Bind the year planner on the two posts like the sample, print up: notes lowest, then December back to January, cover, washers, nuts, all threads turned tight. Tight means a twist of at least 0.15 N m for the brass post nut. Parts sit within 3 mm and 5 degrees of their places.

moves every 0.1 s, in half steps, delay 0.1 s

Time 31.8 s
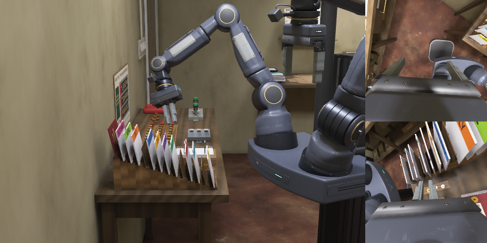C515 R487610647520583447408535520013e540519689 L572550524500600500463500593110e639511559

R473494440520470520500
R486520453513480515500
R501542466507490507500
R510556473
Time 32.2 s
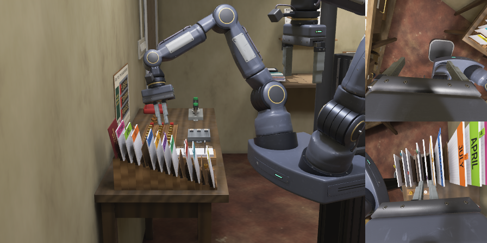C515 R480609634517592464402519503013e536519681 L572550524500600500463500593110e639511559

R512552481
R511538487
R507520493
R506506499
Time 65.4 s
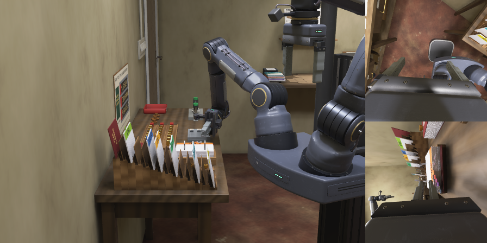C515 R518636704465520409499597522013e532553728 L572550524500600500463500593110e639511559

R467462447522468520500
R462458429526464524500
R459458423528460526500
R459456421528458528500
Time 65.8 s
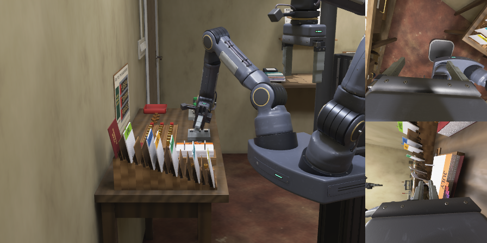C515 R510628692484532407477591535013e532541718 L572550524500600500463500593110e639511559

R460460425526460526500
R460460427526460526500
R458464427526460526500
R458466427526460528500
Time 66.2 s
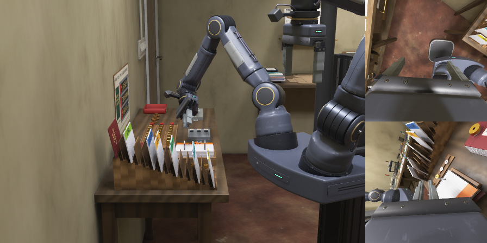C515 R501620676504549413448575540013e536528705 L572550524500600500463500593110e639511559

R458468429528462528500
R456468429528462526500
R454468428526460526500
R454470428526460528500
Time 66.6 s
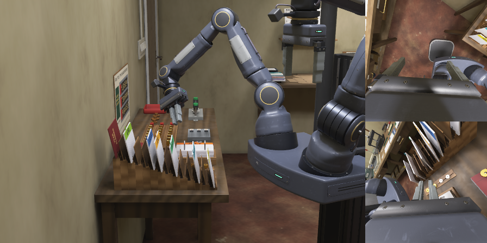C515 R491613661516568428424555535013e540522697 L572550524500600500463500593110e639511559

R454470430526460528500
R454470434526462526500
R454470432528462526500
R456474433526464524500e476500448
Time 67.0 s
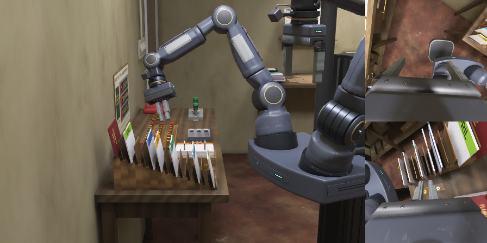C515 R480607646519584449407532518013e537520689 L572550524500600500463500593110e639511559

R469494442520470520500
R482518453513478515500
R497544466507490507500
R508556473
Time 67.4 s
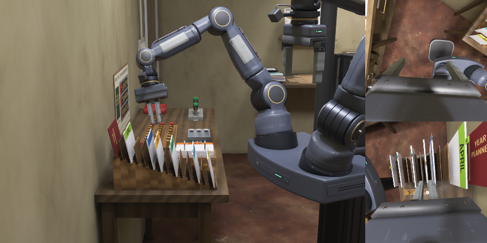C515 R474608634516592465402518502013e532521679 L572550524500600500463500593110e639511559

R512552481
R513538487
R509522493
R504506498
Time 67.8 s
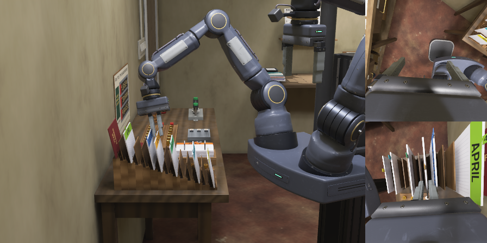C515 R476618630516592465402518502013e529523677 L572550524500600500463500593110e639511559

hold
hold
R502498502500500500487
hold
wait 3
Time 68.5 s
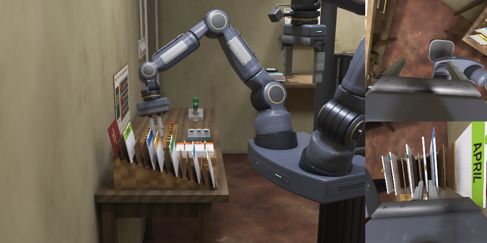C515 R476618630516592465402518502009e529524677 L572550524500600500463500593110e639511559

hold
R500494504498500500500
R497474516494502501500
R493446533486502501500
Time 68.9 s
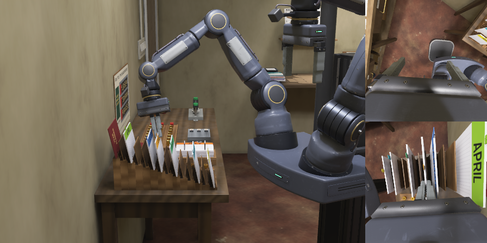C515 R476618630516592465402518502003e529524677 L572550524500600500463500593110e639511559

R489420555472504500500
R486406571460508499500
R489404581454512500500
R497414581453514496500
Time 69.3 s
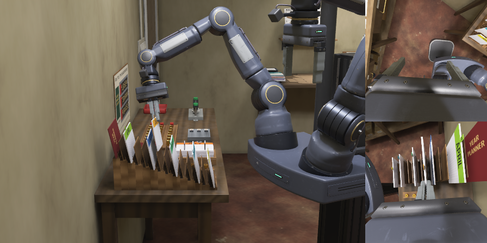C515 R474603640515584448402518502003e535521687 L572550524500600500463500593110e639511559

R516452569461520487500
R533492557468526477500
R550522548473532468500
R556534545479534466500
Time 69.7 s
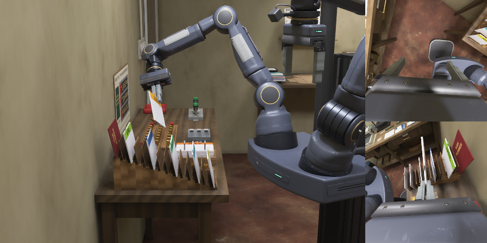C515 R476593655511564424405529511003e540521696 L572550524500600500463500593110e639511559

R560540545479534464500
R560542545479536462500
R558542545479536462500
R558542545479534462500
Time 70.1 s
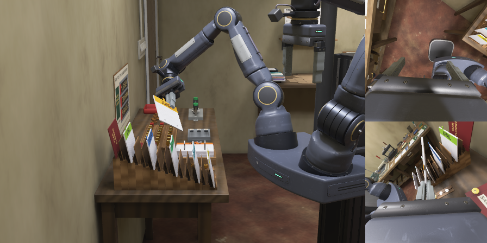C515 R488601665504548412421555527003e543521701 L572550524500600500463500593110e639511559

R558542545479534462500
R556542547479534464500
R556542547479536464500
R554542548479534464500e478532530
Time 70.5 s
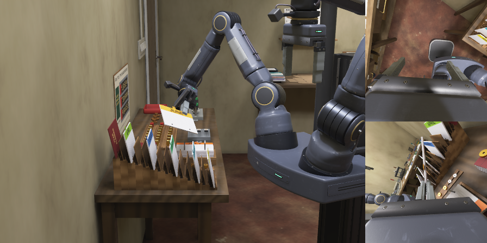C515 R500610675492534406448579533003e541525706 L572550524500600500463500593110e639511559

R554542548479534464500
R554544548479534464500
R550542544479532468500
R544540540481528469500
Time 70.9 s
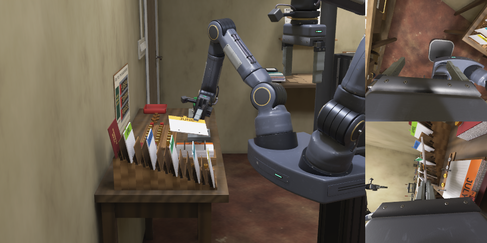C515 R511620686474524406481594529003e537533714 L572550524500600500463500593110e639511559

R530536528488518479500
R517528513495508490500
R506516503498504496500
hold
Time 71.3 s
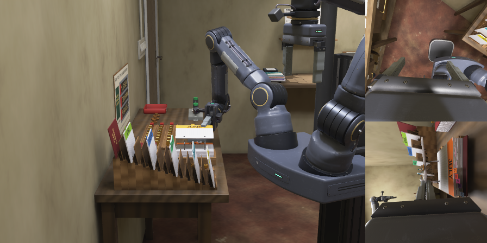C515 R518627692464519409500598521003e535542721 L572550524500600500463500593110e639511559

hold
R502498498
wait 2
R502502500
R502508500
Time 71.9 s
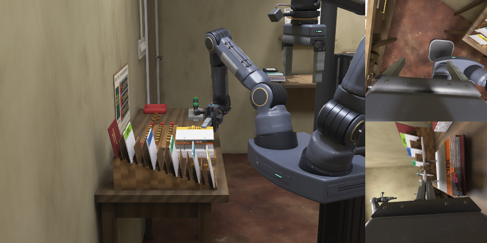C515 R518628692463519409501598520003e534543722 L572550524500600500463500593110e639511559

R502512500
R502516500
R502518498
R502518500
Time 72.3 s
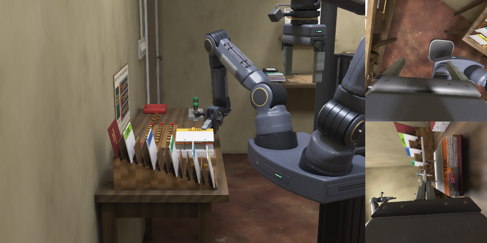C515 R518631692463519409500598520003e533545723 L572550524500600500463500593110e639511559

R502510500
hold
hold
R502520498
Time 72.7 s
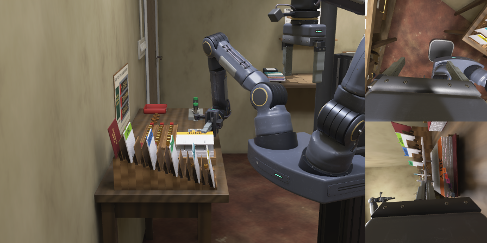C515 R518634692464519409501598520003e532547724 L572550524500600500463500593110e639511559

R502538498500500500510
R502528500
hold
R502500500
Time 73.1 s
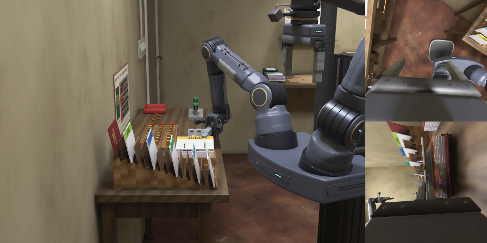C515 R518639692464519409501598520003e531552726 L572550524500600500463500593110e639511559

hold
hold
R500498504
R502492526
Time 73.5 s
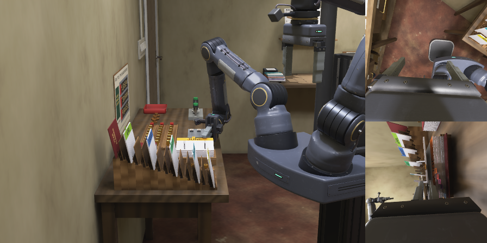C515 R518639692464519409501598520013e531552726 L572550524500600500463500593110e639511559

R504486552
R503484562
R504484552502496504500
R504480518509486509500
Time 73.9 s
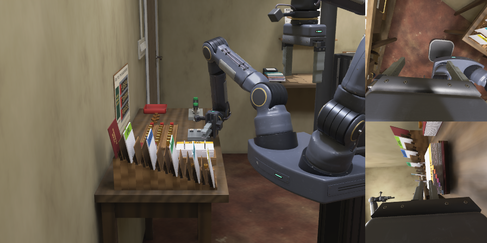C515 R518637701464519409501598521013e533552728 L572550524500600500463500593110e639511559

R504476480517476515500
R501474446524468522500
R502474428526464526500e501436442
R503472421526460526500
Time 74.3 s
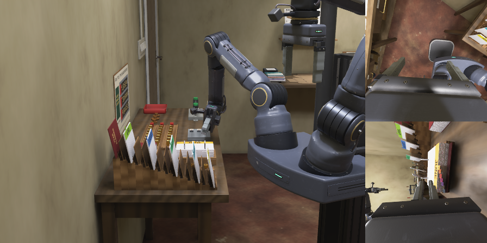C515 R519633699476527407487594531013e534545723 L572550524500600500463500593110e639511559

R503472421528458526500
R504474423528460526500
R504476423526460526500
R504478425526460526500
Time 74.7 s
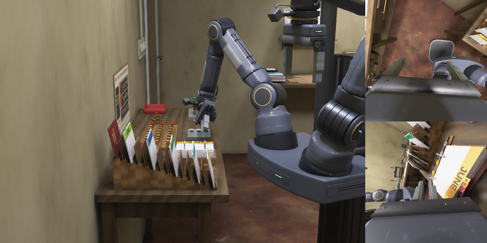C515 R519627682497543410458581541013e538530710 L572550524500600500463500593110e639511559

R502482430526460526500
R500482428526460526500
R498484428526460526500
R498486430526460526500
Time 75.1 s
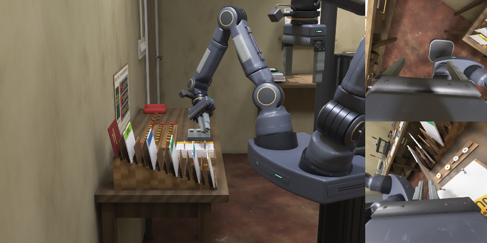C515 R519623666513561422432563538013e548519700 L572550524500600500463500593110e639511559

R498484430528460528500
R498484430528462528500
R498484430526462526500
R496484432524462524500
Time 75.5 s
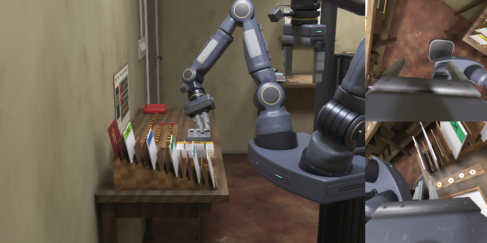C515 R518620650519579442412540525013e557514695 L572550524500600500463500593110e639511559

R494488434524464524500
R499506440520470520500
R504528450513480515500
R509548465506490505500
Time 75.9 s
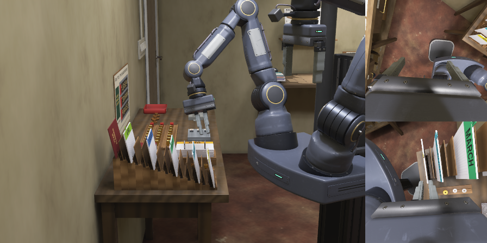C515 R518619636517591462402521506013e556513692 L572550524500600500463500593110e639511559

R512558475
R513552483
R511538487
R507520493
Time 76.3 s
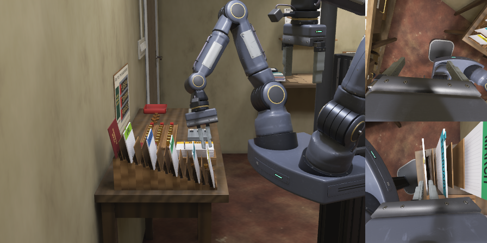C515 R519630630517592465402519502013e545516686 L572550524500600500463500593110e639511559

hold
R502500502
hold
R502498500500500502487
R502498500
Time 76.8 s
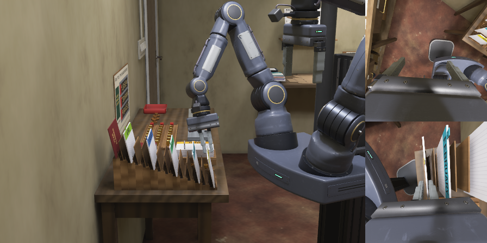C515 R520633629517592465402518502013e542517685 L572550524500600500463500593110e639511559

R502498502500500500500
hold
R500496504
R497474516494502501500
